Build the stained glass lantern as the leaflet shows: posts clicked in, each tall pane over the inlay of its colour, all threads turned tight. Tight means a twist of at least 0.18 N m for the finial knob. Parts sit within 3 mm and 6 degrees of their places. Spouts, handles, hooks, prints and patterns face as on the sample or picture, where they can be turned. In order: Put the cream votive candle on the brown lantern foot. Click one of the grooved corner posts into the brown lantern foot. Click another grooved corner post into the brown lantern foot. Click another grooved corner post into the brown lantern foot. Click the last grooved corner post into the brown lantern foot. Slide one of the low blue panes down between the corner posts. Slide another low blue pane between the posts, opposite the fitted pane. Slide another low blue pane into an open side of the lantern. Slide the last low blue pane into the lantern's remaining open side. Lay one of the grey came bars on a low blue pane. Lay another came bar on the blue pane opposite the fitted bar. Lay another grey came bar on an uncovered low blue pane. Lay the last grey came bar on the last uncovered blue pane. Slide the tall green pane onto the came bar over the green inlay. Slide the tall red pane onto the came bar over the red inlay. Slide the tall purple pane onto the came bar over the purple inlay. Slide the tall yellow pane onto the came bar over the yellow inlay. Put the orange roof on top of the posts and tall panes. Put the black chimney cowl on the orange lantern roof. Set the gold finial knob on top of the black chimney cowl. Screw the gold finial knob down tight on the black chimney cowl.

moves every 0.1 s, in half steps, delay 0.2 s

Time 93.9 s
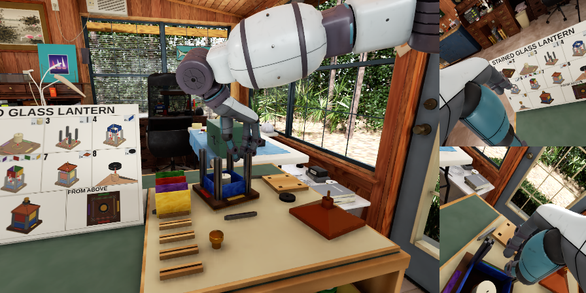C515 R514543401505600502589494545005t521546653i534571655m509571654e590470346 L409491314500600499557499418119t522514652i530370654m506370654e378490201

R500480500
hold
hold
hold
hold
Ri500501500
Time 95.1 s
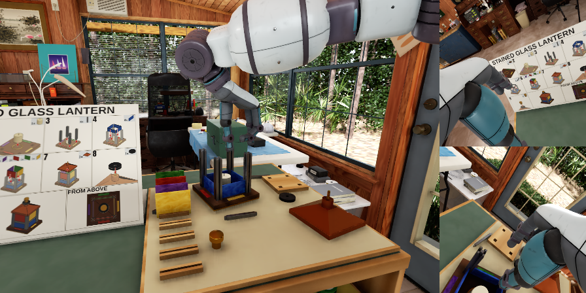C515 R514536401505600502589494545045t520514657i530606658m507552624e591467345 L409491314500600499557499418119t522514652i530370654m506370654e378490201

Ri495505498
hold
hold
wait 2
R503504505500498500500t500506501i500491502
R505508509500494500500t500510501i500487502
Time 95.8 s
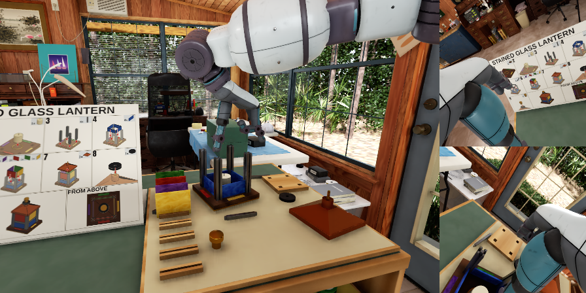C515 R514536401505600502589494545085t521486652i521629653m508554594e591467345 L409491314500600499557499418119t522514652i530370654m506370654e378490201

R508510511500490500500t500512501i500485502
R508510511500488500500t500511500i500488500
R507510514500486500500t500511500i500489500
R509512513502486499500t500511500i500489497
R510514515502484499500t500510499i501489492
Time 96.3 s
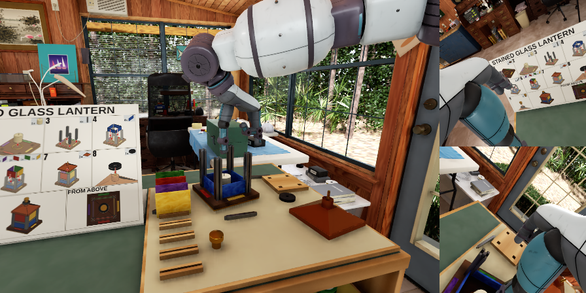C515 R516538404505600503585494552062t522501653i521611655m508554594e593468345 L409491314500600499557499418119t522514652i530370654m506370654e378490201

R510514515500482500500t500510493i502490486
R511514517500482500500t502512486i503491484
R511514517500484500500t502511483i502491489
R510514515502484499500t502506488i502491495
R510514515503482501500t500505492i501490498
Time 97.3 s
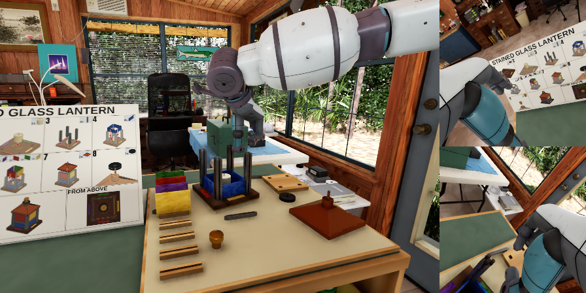C515 R521545412505600505566493575019t524529633i526583635m508554593e604472345 L409491314500600499557499418119t522514652i530370654m506370654e378490201

R511514517501482502500t501501498i501495498m501500497
R512514514501482502500t500498500i500499500m500500499e531520499
R512512514500482500500t500503500
R511514517502482499500t500503501
R511514517503484501500t500501500i500499500m500500501
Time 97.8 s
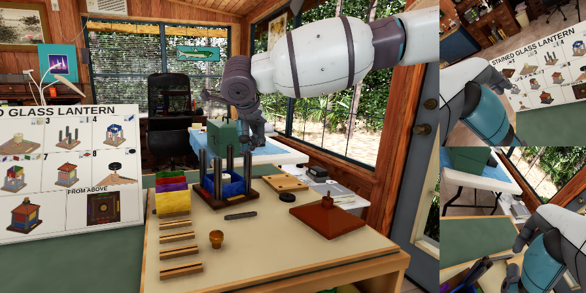C515 R524549417504600506552493585011t524534632i527577634m509554592e611475344 L409491314500600499557499418119t522514652i530370654m506370654e378490201

R510514515501484502500t501505498i501494498m500500498
R510514515500482500500t500502500i500501500m500500501
R510516515502482499500t500503499i500498499m500500499
R510516515501484502500t499500501i499504501m500500502
R510516515501484502500
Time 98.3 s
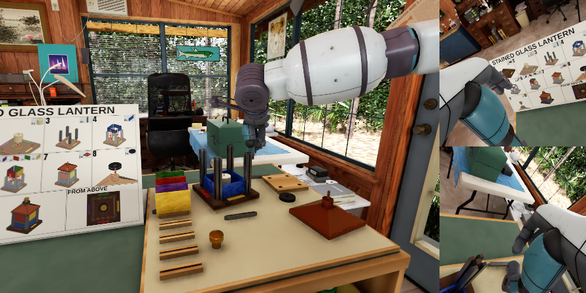C515 R527553421503600508536491593007t525538632i527576634m508554592e618479344 L409491314500600499557499418119t522514652i530370654m506370654e378490201

R509516513500482500500t500499501m500500501
R510518511500482500500
R509518513503482501500
R508520511503482501500
R508520511500484500500
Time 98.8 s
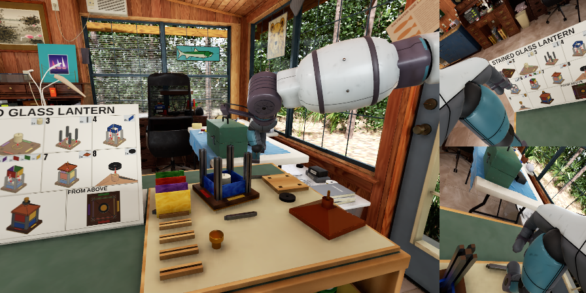C515 R530558425502600509520491598008t524538633i526579635m508554593e624483343 L409491314500600499557499418119t522514652i530370654m506370654e378490201

R507518510500484500500
R504516507501486502500
R505516504501488502500
R504514503501490502500
R502514504500492500500
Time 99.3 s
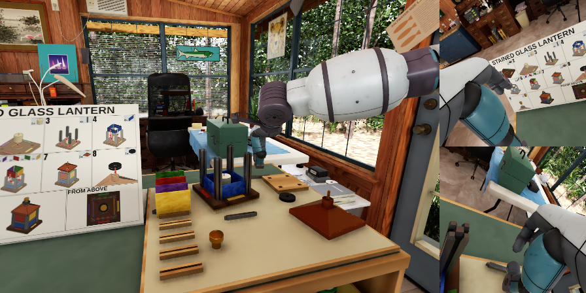C515 R531563428500600510506490599008t524538633i526579635m508554593e629486342 L409491314500600499557499418119t522514652i530370654m506370654e378490201

R501514502500494500500
hold
hold
hold
R500512500500502500500
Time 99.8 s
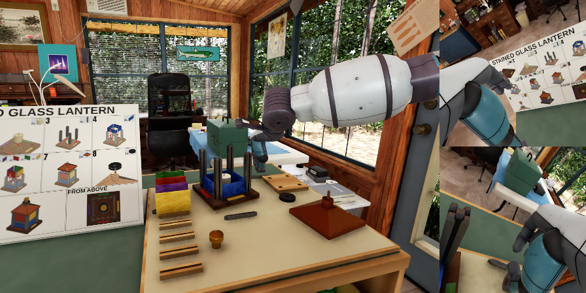C515 R532566428500600510500490600008t524538633i526579635m508554593e631488341 L409491314500600499557499418119t522514652i530370654m506370654e378490201

R500524500
R501530502500502500500
R500530500
R500526500
R500518500t500502500i500499500e502516504
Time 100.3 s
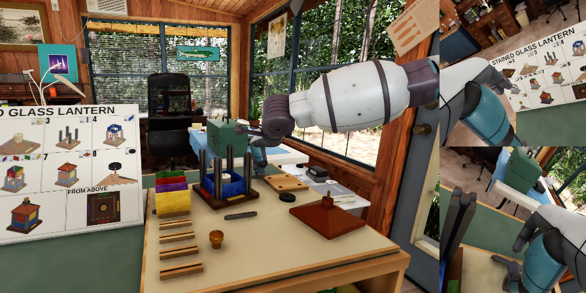C515 R532570428500600510501490600008t524538633i526579635m508554593e630489342 L409491314500600499557499418119t522514652i530370654m506370654e378490201

R500510500t500506500i501496500e501508502
R500506500t500505500e500500500
R500502500t500504500i501495500e500500500
R500502500t500502500i500496500
R500502500t500502500i500496500
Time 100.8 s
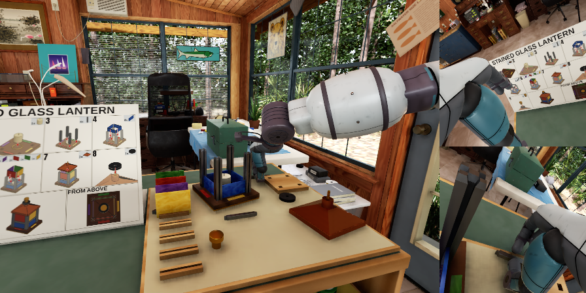C515 R532575428500600510502490600002t524543633i527576635m508554593e629491343 L409491314500600499557499418119t522514652i530370654m506370654e378490201

Rt500502500i500495500
Rt500503500i500495500
Rt500504500i501495500
R500498500t500502499i500498499m500500499
R500484500t501506496i501494496m500500497
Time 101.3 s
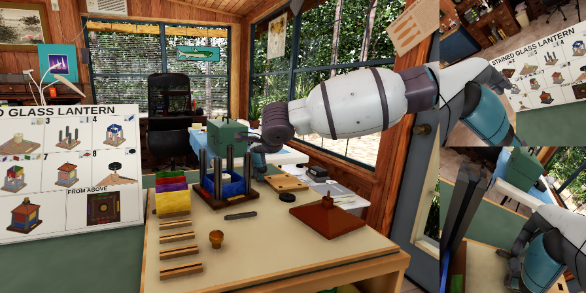C515 R532575428500600510502490599000t524545634i527570636m508554593e629491343 L409491314500600499557499418119t522514652i530370654m506370654e378490201

R500464500t502511493i502490493m500499496
R497440499500496500500i502489493m500500496
R496424497500490500500t502513494i503488494m500500496
R490412494500486500500i502488494m500500496
R480408488500484500500m500500496
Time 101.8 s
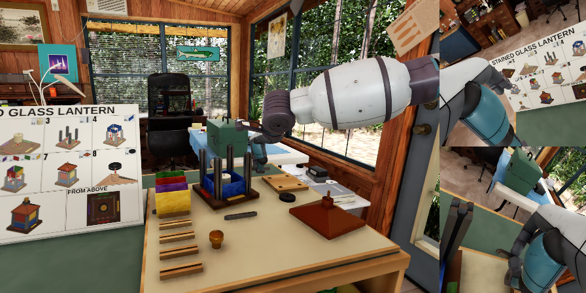C515 R531565428500600510499490600000t524546633i527569635m508554589e630489342 L409491315500600499557499418119t522514652i530370654m506370654e378490201

R467412481500482500500m500500496e501480493
R455420474500482500500
R439436466500482500500m500500496
R429450458500482500500
R422464455500482500500
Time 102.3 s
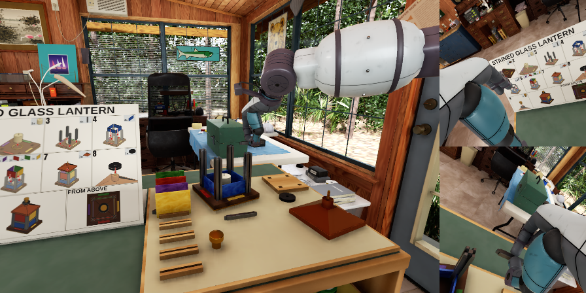C515 R523542423498599510484490598000t524546633i527569636m508554583e632483339 L409491314500600499557499418119t522514652i530370654m506370654e378490201

R420476454500484500500m500501498
R422492455498484501500
R430506460498484501500e464494512
R455522474500490500500
R477530487500494500500
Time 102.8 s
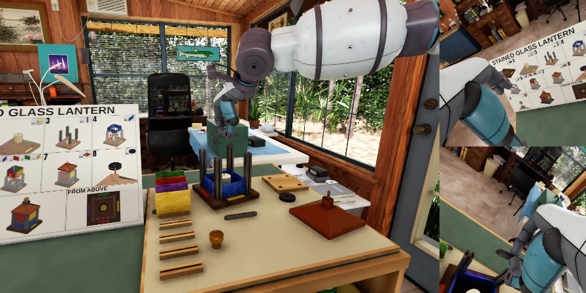C515 R504535412497599510469490595000t524546633i527569636m508555579e622475340 L409491314500600499557499418119t522514652i530370654m506370654e378490201

R494522497
R500508500
hold
hold
R500502500497500499500
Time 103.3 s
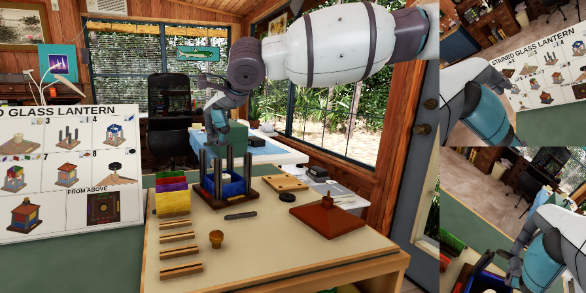C515 R497540409496599509464490593000t524546633i527569636m508555579e618475342 L409491315500600499557499418119t522514652i530370654m506370654e378490201

R500506500495498498500
R500508500
R500508500
R500508500
R500510500
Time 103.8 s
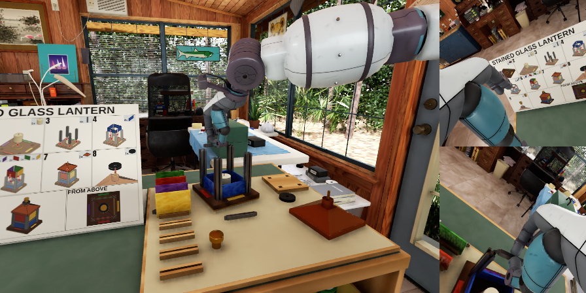C515 R497541408497600507463492593000t524546633i527569636m508555579e617476342 L409491314500600499557499418119t522514652i530370654m506370654e378490201

R500512500
R500512500
hold
R500502500
hold
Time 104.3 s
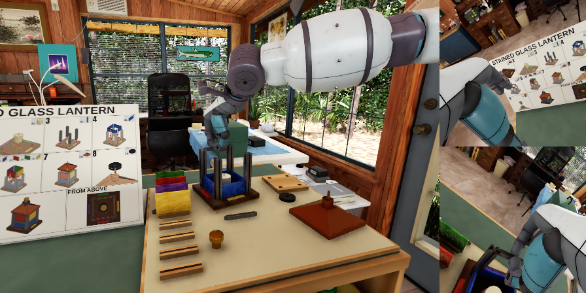C515 R497544408497600507463492593000t524546633i527569636m508555579e617477343 L409491314500600499557499418119t522514652i530370654m506370654e378490201

R500500500499500498500
hold
hold
R500516500
R500534500
R500550500497500499500
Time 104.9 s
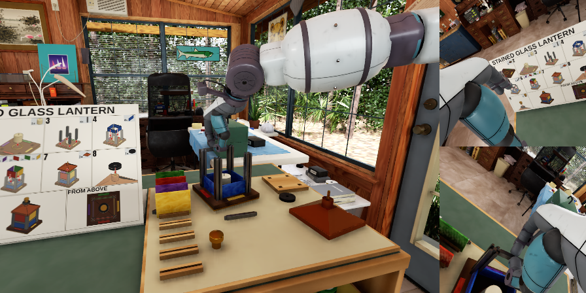C515 R497544408498600507463493593000t524546633i527569636m508555579e617476343 L409491314500600499557499418119t522514652i530370654m506370654e378490201

R500552500
R500550500497500499500
R500542500497500499500
R500530500497500499500
R500522500497500499500t502509496i502491495m500501500e497514506
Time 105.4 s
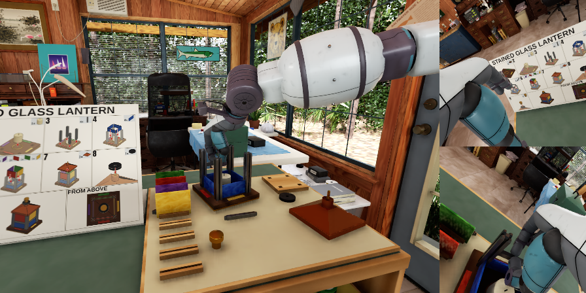C515 R497556408498600505463495593000t524546633i527569636m508555579e616480345 L409491315500600499557499418119t522514652i530370654m506370654e378490201

R500512500t501503498i501497498m500501500
Rt500499500i500501500m500499500
Rm500499500
Rt500499500
Rt500499500i500501500
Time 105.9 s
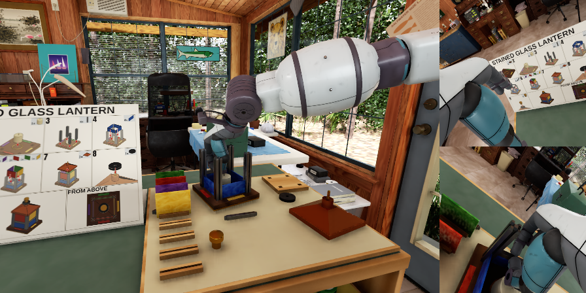C515 R497561408499600503463497593000t524546633i527570635m508556579e615482346 L409491314500600499557499418119t522514652i530370654m506370654e378490201

Rt500497500i499503500
Rt500496500i499504500
Rt500495500
hold
Rt500497500
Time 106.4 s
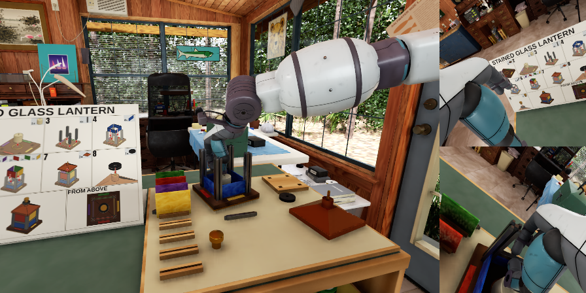C515 R497561408499600503463497593000t524543633i527572636m508555579e615482346 L409491314500600499557499418119t522514652i530370654m506370654e378490201

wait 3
Rt500500501
hold
R500498500t500498501i500502500m500500503
R500482500500502500500t500496501i499504500m500500507
R502458499500504500500t500496500m500500507
R504432491500512500500t500499500m500500508
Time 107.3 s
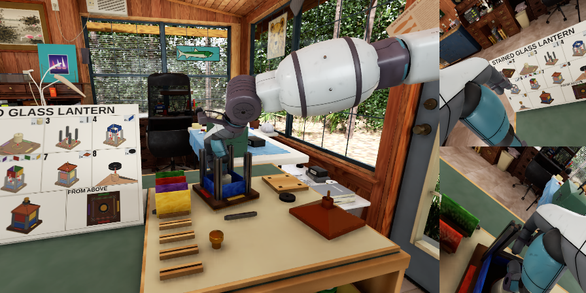C515 R497561408499600503463497593005t524540633i526575636m508555579e615482346 L409491314500600499557499418119t522514652i530370654m506370654e378490201

R509418477503520501500i500501499m500500507
R517424455503524501500t500502500
R527442434503526501500
R533468422502526499500m500500502e525482483
R538494413502526499500
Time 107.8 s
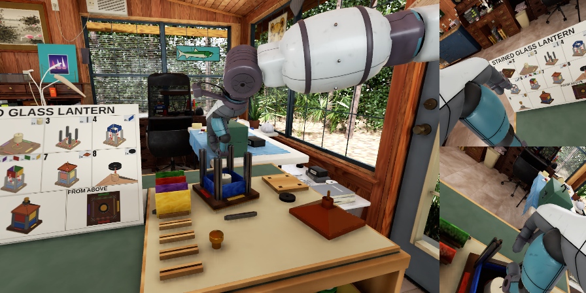C515 R499544403498600504476495597009t524537633i526579635m508554591e617474342 L409491314500600499557499418119t522514652i530370654m506370654e378490201

R538518413502526499500
R534532414504526498500
R532552423503526496500
R527566434501526497500e483506511
R519578454501524497500e469514518
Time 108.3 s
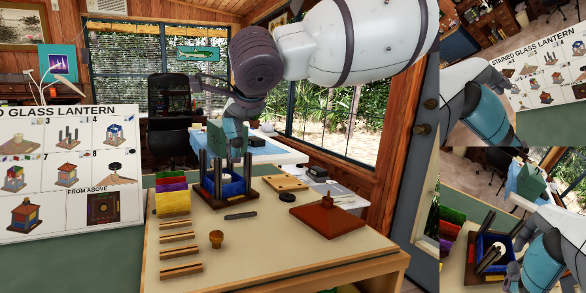C515 R509544381499600508500492600008t524538633i526579635m508554593e623471338 L409491314500600499557499418119t522514652i530370654m506370654e378490201

R512582471501522497500
R505570484500518500500
R503550492500512500500
R501528497
hold
